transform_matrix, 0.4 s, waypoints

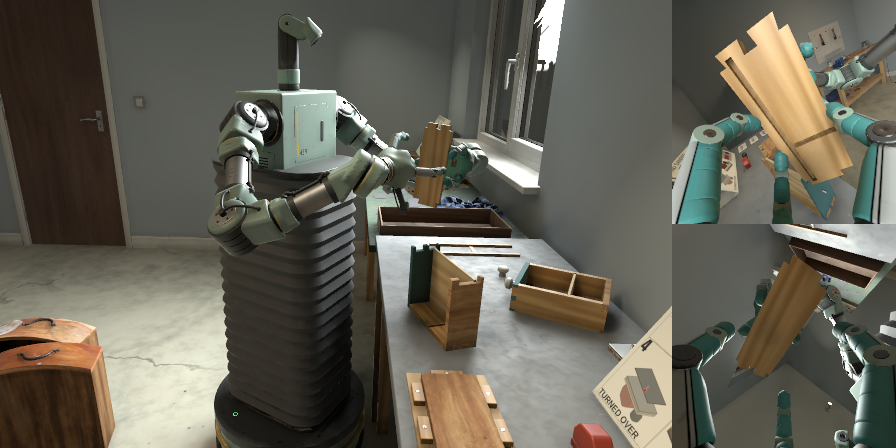R 479 -113 1160, 3 100 -8, -100 3 7, 120, tips 0 -68 147, 59 34 147, -58 34 147. L 518 -35 1149, -1 -100 8, -100 2 7, 71, tips 0 59 146, 29 -21 146, -29 -21 147. Base. Camera 904 -1118 1365, -51 80 -31, 84 54 1
right matrix: -0.073 -0.997 0.029 0.479 -0.081 0.035 0.996 -0.113 -0.994 0.071 -0.083 1.160; gripper: 0.120; thumb: 0.000 -0.068 0.147; index: 0.059 0.034 0.147; middle: -0.058 0.034 0.147
left matrix: 0.071 -0.997 -0.010 0.518 0.078 0.016 -0.997 -0.035 0.994 0.070 0.079 1.149; gripper: 0.071; thumb: 0.000 0.059 0.146; index: 0.029 -0.021 0.146; middle: -0.029 -0.021 0.147
base: 0.000 0.000 0.000

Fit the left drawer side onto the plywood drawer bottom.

right matrix: -0.072 -0.997 0.029 0.482 -0.081 0.035 0.996 -0.050 -0.994 0.070 -0.084 1.152; middle: -0.059 0.034 0.147
left matrix: 0.073 -0.997 -0.010 0.518 0.077 0.016 -0.997 -0.035 0.994 0.072 0.078 1.150; gripper: 0.056; thumb: 0.000 0.032 0.143; index: 0.023 -0.007 0.143; middle: -0.021 -0.005 0.143
